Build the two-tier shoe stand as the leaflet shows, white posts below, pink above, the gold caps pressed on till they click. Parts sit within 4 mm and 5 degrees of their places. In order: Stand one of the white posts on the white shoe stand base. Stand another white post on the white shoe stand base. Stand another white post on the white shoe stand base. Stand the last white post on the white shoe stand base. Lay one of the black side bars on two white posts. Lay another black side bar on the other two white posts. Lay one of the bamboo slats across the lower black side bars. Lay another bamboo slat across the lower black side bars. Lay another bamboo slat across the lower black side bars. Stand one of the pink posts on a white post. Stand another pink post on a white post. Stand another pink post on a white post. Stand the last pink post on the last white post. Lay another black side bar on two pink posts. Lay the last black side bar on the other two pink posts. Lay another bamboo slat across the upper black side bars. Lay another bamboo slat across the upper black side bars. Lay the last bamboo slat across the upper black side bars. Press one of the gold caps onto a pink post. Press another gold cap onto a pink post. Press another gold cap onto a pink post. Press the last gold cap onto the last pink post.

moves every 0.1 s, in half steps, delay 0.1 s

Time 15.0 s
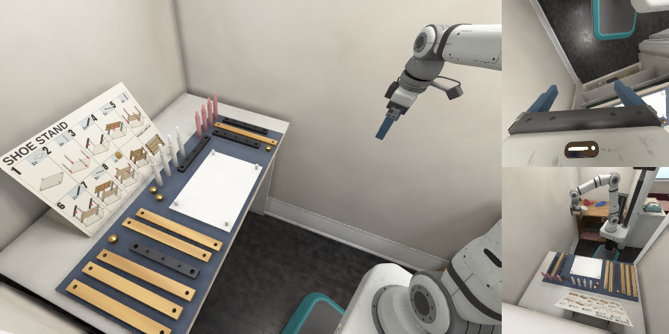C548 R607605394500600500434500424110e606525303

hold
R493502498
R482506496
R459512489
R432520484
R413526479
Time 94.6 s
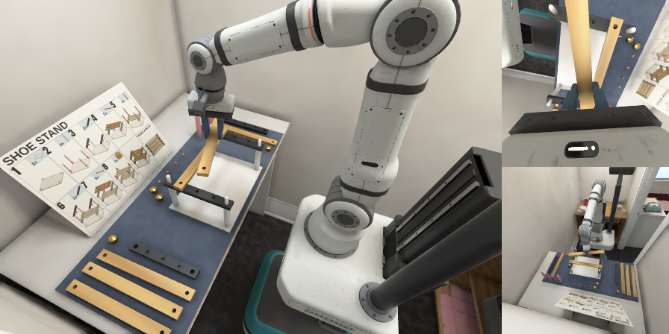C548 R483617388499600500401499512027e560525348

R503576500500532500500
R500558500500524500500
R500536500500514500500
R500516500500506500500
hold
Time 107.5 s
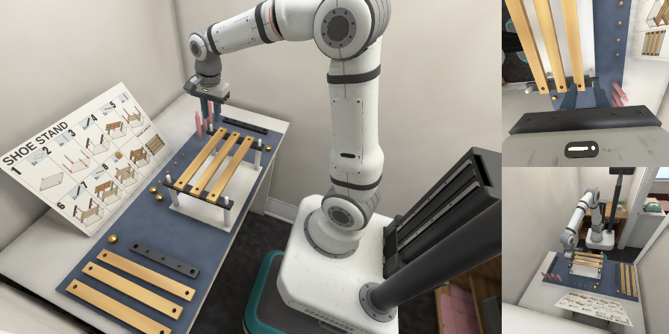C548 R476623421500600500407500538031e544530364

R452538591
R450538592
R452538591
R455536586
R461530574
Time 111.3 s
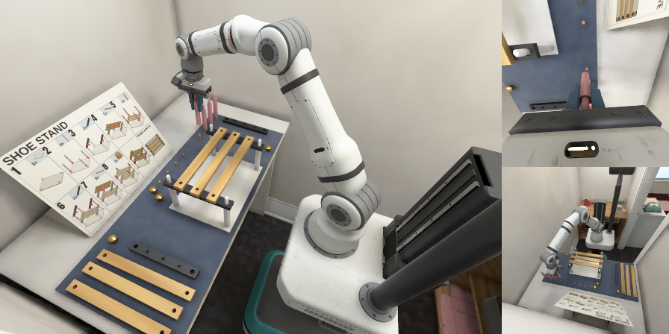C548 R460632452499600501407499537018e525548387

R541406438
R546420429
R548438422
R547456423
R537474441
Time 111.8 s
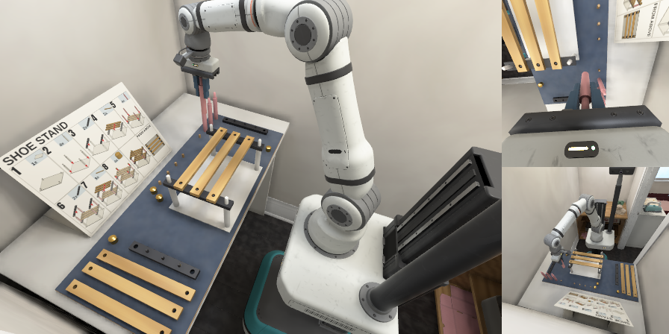C548 R470611435499600501407499537018e540534371

R525486463
R512496483
hold
hold
hold
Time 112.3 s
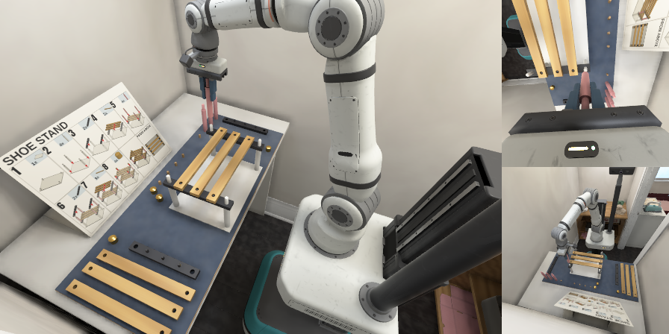C548 R475609428500600500407500537018e543531367

hold
R500512500
R500524500
R500534500
R500538500501500502500
R500534500
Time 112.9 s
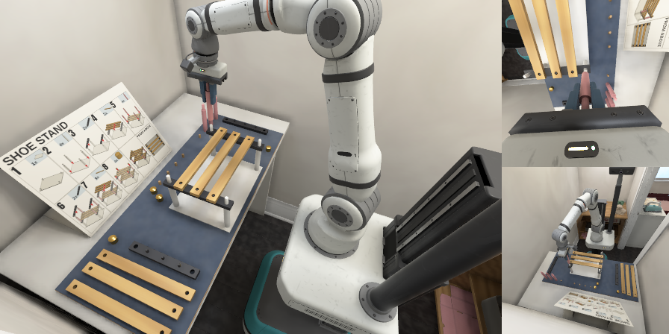C548 R475614428500600500407500537018e542532368

R500528500
R500528500
R500530500
R500528500
R500524500
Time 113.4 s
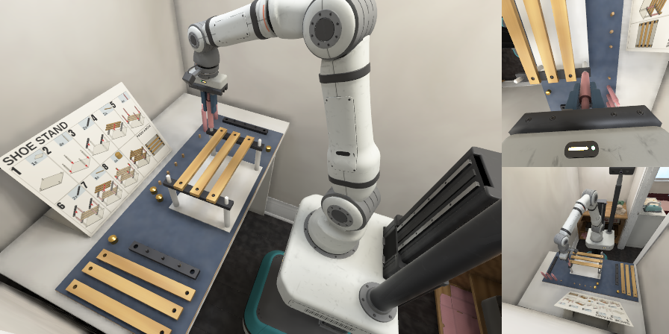C548 R475622428499600501407499537018e541533369

R500514500
hold
hold
R500500500500500500513
hold
hold
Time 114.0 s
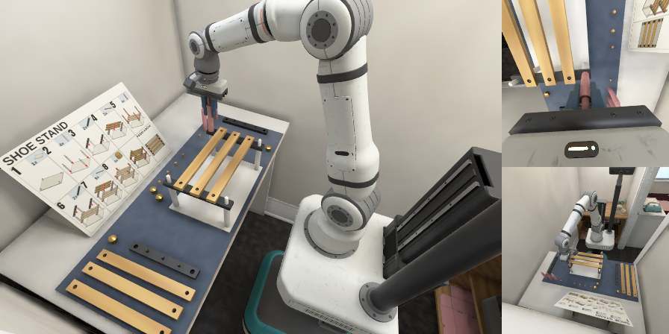C548 R475625428499600501407499537018e540533369

hold
hold
hold
R503498500
R502488499
R500472500
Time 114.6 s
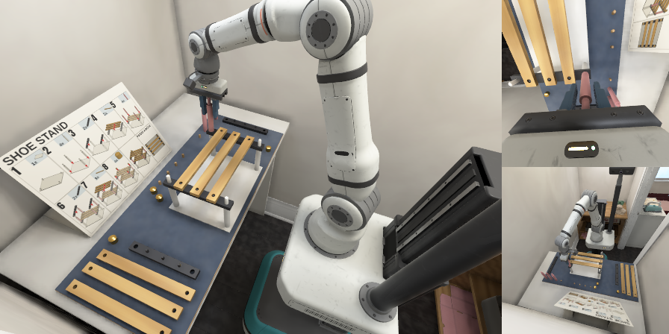C548 R475625428499600501407499537031e541533369

R500444500
R500420500
R501402502
R500400503
R494418515
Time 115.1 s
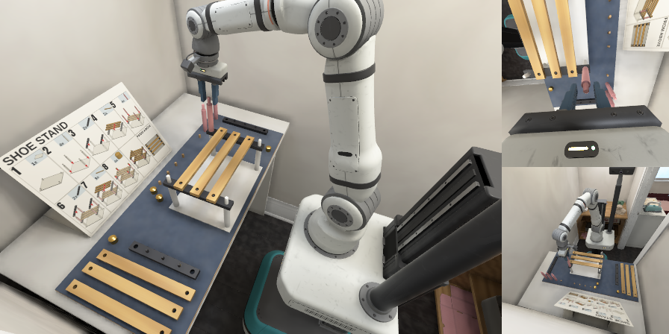C548 R475609428499600501407499537031e544531367

R491446530
R484486551
R479518567
R475548578
R474566581
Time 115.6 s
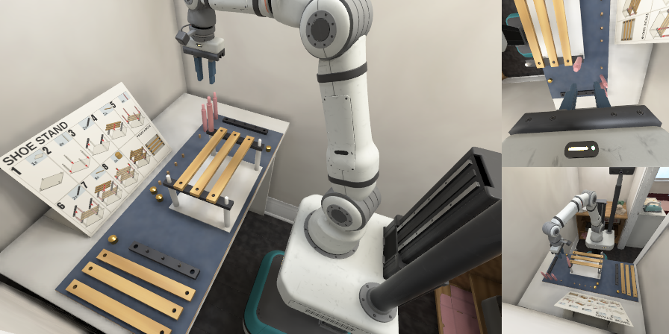C548 R471600439499600501407499537031e537536376

R476580577500500500500
R479588567
R479594562
R481594558
R483588554
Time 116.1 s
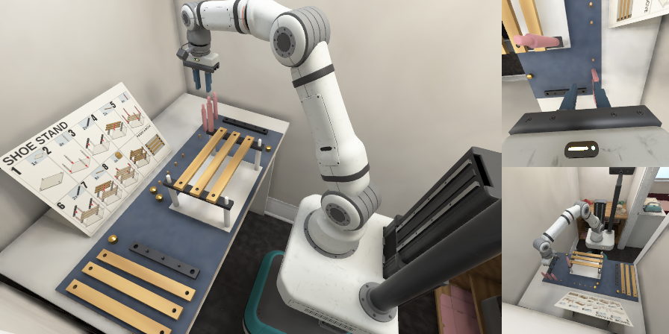C548 R466619456500600500407500537031e529546388

R486578547
R490556533
R493534521
R497514510
hold
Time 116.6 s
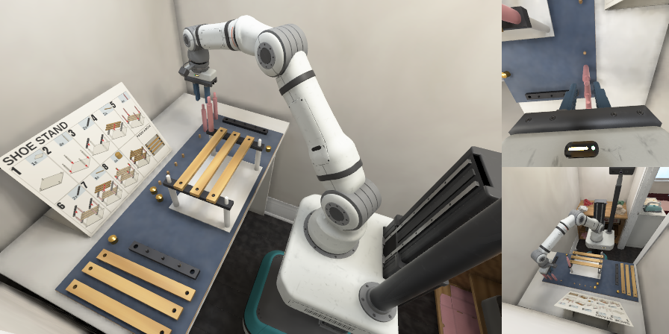C548 R463637466500600500407499537031e522558398

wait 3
R500500500
hold
hold
R500512500
R500526500
R500550500
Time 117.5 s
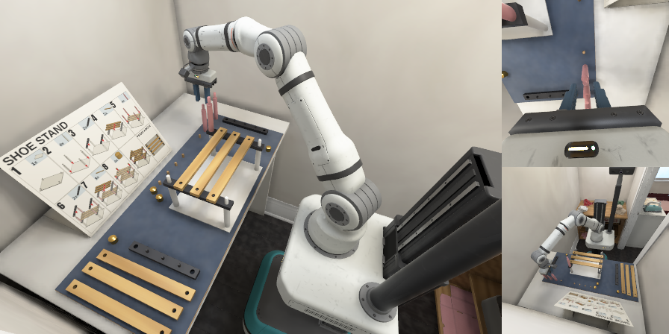C548 R462639467499600501407499537031e522558398

R500566500
R502574499
R500566500
R500548500
R500528500500500500481
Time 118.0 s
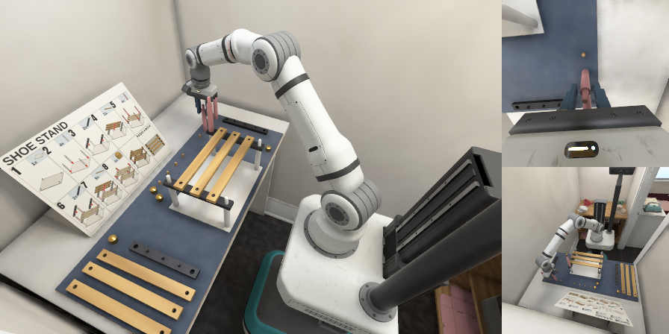C548 R462655467499600500407499537031e520563401

R502512499
R502506499
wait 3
R500502500500500500492
hold
hold
R500490500
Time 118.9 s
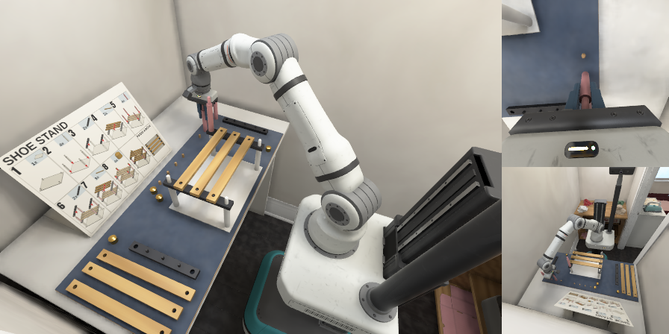C548 R462657467499600501407499537018e519563401

R500472500
R499442496
R499418486
R495408461
R492412438
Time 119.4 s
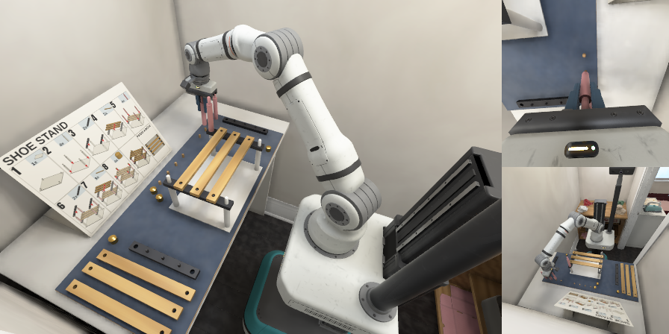C548 R462643463499600501407499537018e522557397

R491426416
R489438405
R489446397
R489446397
R489450397
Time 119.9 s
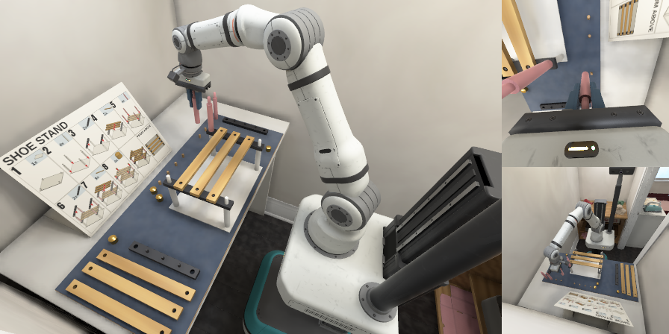C548 R459626439499600501407499537018e527543380

R487454396
R488458393
R486460391
R486464391
R485470390
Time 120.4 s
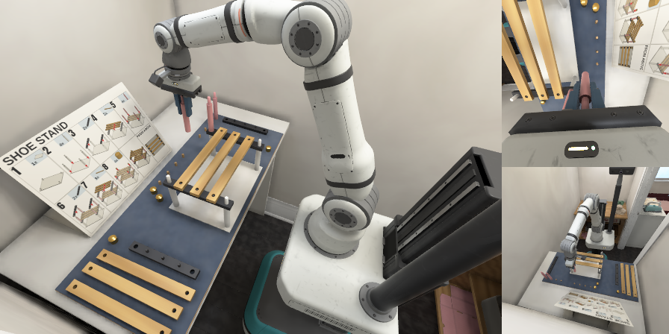C548 R456616412499600501407499537018e533534365

R487474389
R487478389
R487482389
R487486389
R486486394
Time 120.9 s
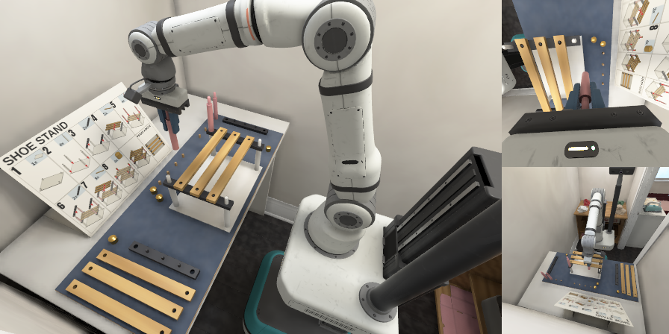C548 R452611383499600501407499537018e538530353

R489488405
R493492432
R495494458
R496496482
R498498494
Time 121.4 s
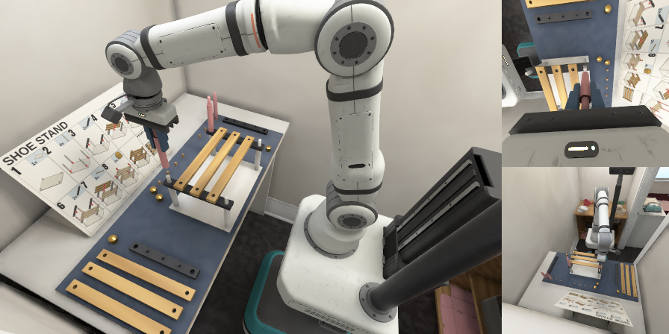C548 R450609367499600500407499537018e540529348

hold
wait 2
R500510500
R500524500
R500536500
R500540500
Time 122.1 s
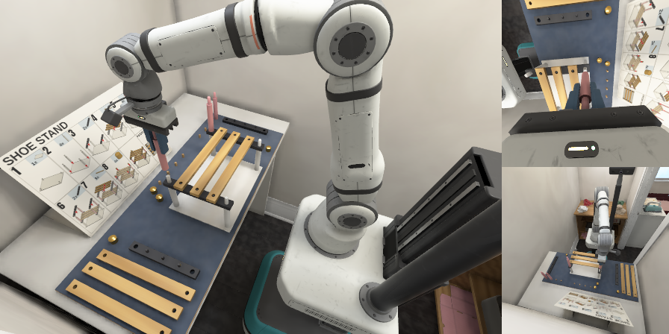C548 R450611367499600500407499537018e539530348

R500534500
R503528500
R503528500
R500530500
R500530500
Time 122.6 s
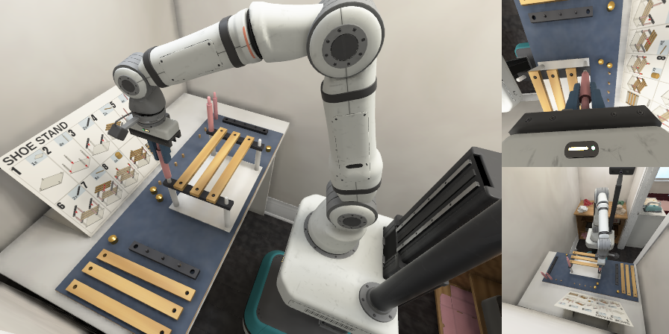C548 R450620367499600500407499537018e536531349

R500524500
R500514500
R500504500
hold
hold
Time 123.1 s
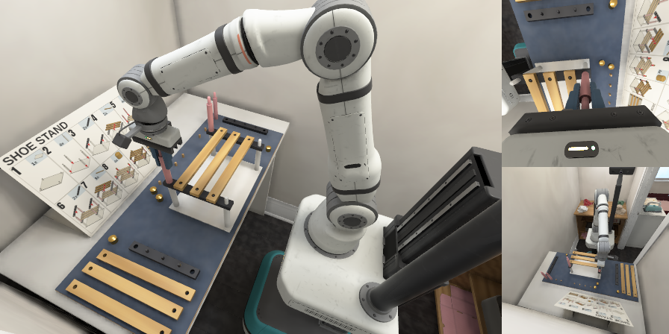C548 R450624367500600500407499537018e535531349

R500502500500500500513
hold
hold
hold
R500492500
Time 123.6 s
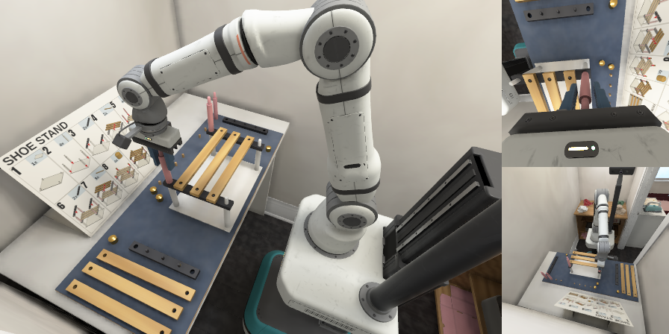C548 R450625367500600500407500537031e535531349

R500480500
R500458500
R502430499
R500406500
R501394502
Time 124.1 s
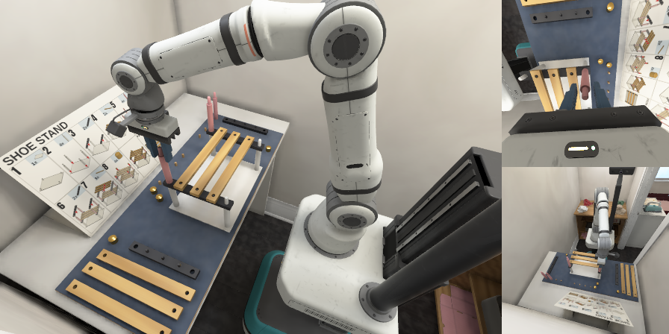C548 R450611367499600500407499537031e539530348

R501390507
R503388513
R505398529
R508416549
R511448573
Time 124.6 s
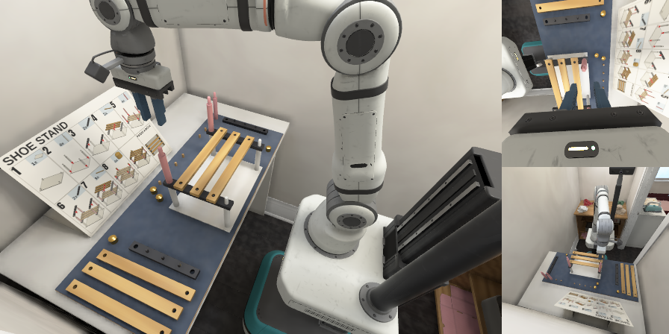C548 R451585373499600500407499537031e542529349

R514482590
R515512600
R516534602
R515548600
R515556597
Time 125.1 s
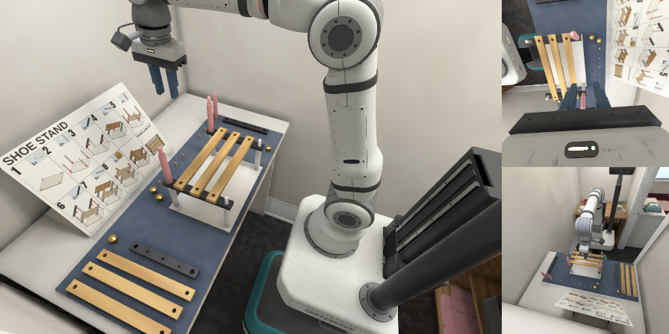C548 R455587395499600500407500537031e540530355

R515560597
R515560597
R517558596
R515558595
R514558596
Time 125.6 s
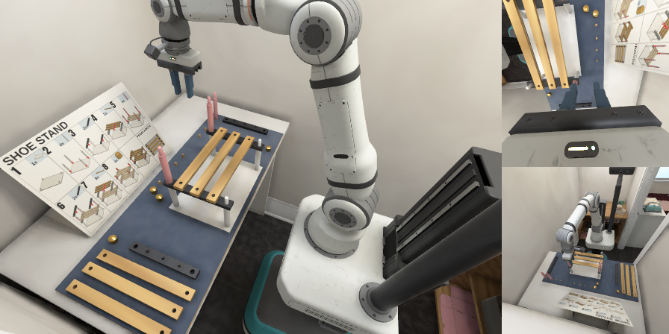C548 R459603422500600500407500537031e534535368

R515558597
R515558597
R515558597
R514558596
R514558596
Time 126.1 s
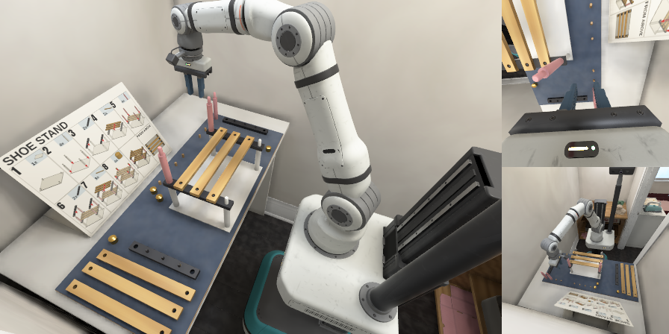C548 R463619447500600500407500537031e529544383

R515558597
R517560596
R516556592
R512552584
R510542568
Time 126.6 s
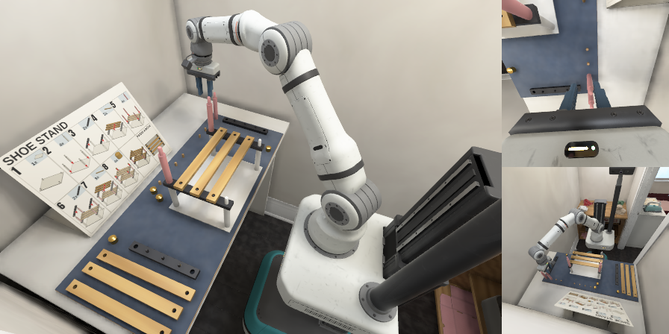C548 R466633471500600500407500537031e524558400

R507528548
R504514525
R502504509
hold
hold
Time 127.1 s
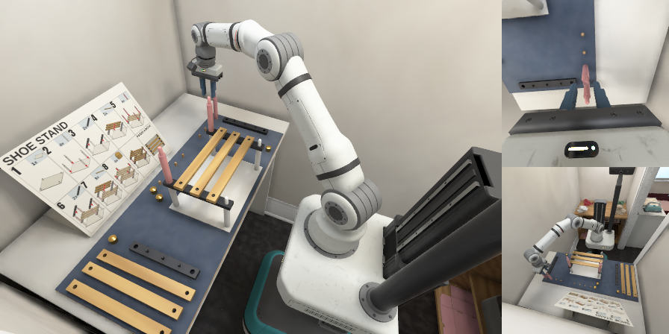C548 R467637478500600500407500537031e523563405

R500500500
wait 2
R500512500
R500526500
R500550500
R500566500
R502572499
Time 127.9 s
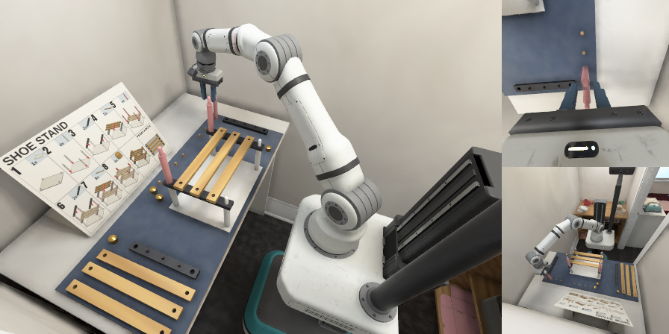C548 R467644478500600500407500537031e523565406

R500566500
R500548500
R500528500500500500481
R502512499
R502506499
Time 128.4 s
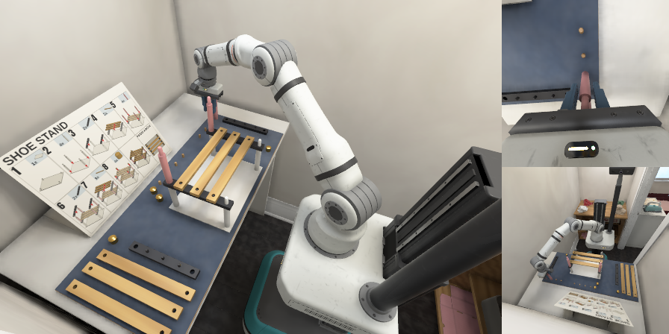C548 R467657478500600500407500537019e521569408

hold
R500502500
hold
R500502500500500500492
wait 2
R500490500
R500474500
R500444497
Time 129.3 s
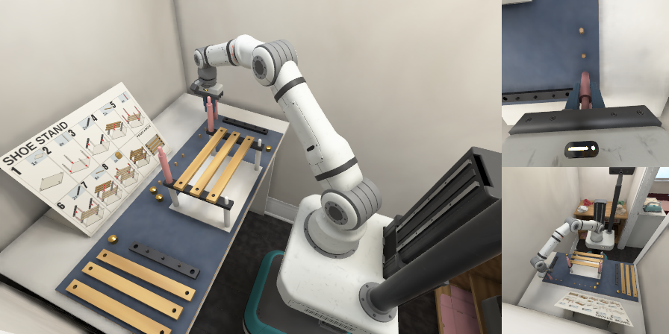C548 R467655478500600500407500537018e521568407

R505420491
R517406476
R532406460
R546420439
R556436426
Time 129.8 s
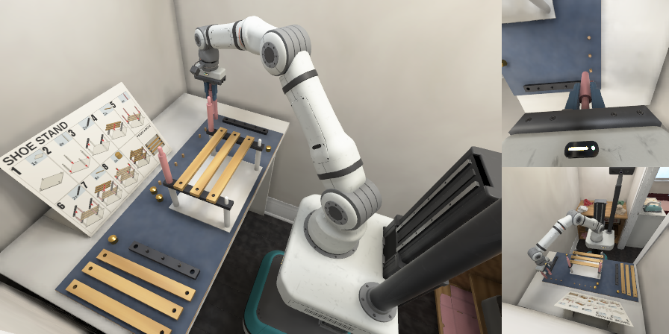C548 R473634470499600501407499537018e528554398

R560454418
R563460415
R565464414
R566464413
R565466411
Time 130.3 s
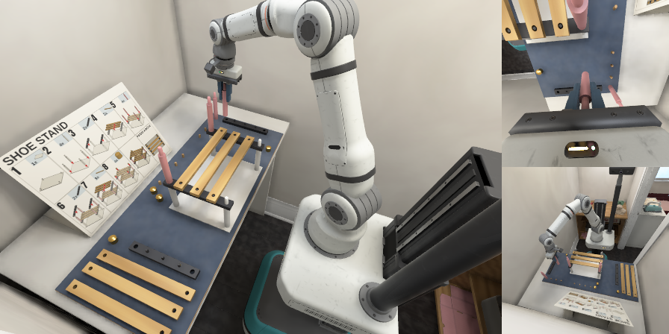C548 R489624449499600501407499537018e543535379

R564466412
R564466412
R565464414
R565464414
R563464415
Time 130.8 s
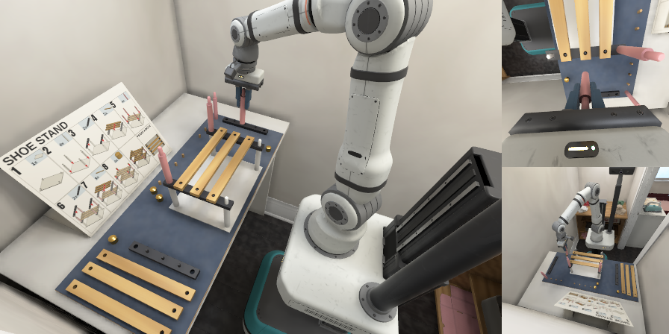C548 R506615427499600501407499537018e560526357

R559468419
R553472428
R538480448
R522486470
R509494488
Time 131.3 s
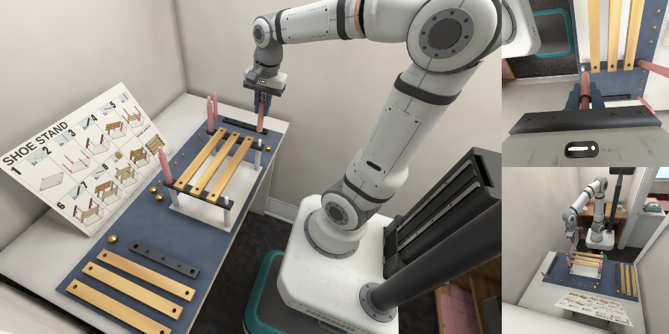C548 R517609411499600501407499537018e573524341

R502498496
hold
R500498500
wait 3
R500512500
R500524500
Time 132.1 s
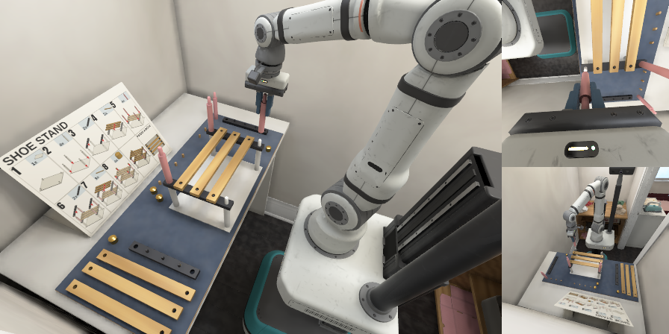C548 R518609410500600500407500537018e573524340

R501534502
R501538502
R500536500
R500528500
R500526500
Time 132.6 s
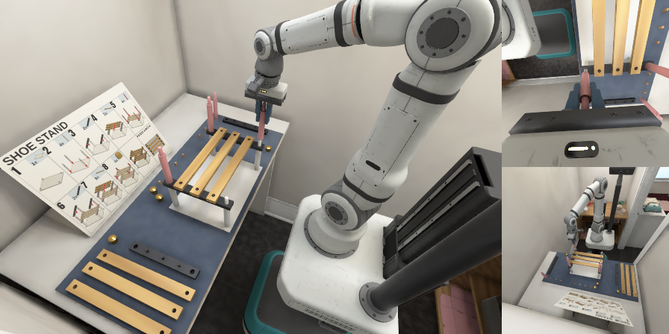C548 R518617410500600500407500537018e571524343

R500530500
R500530500
R500524500
R500514500
hold
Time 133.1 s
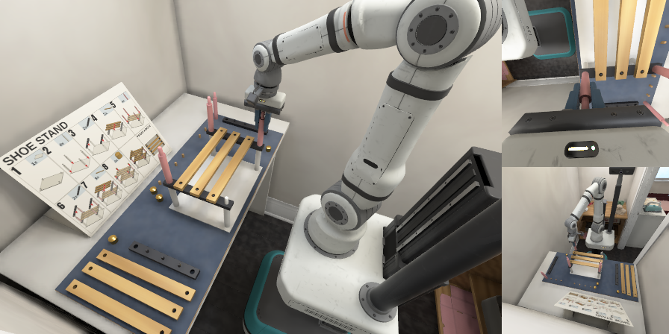C548 R518624411500600500407500537018e569524345

hold
R500502500500500500513
hold
hold
hold
hold
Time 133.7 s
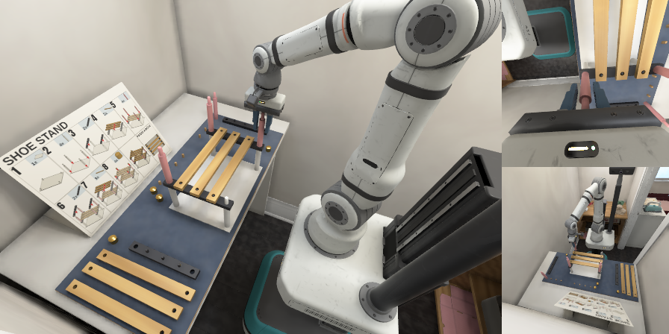C548 R518625411500600500407500537031e569524345

hold
R500496500
R500486500
R500472500
R500446500
R500420500
